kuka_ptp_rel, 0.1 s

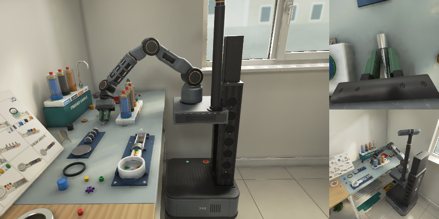R joints -16 47 88 56 49 66, 554 267 21, -1 64 -77, 100 1 0, 21. Torso joints 444. Base. Camera 166 1244 427, 5 -94 -35, -100 -4 -4

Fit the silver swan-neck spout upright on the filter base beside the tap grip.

GRIP(0.4)
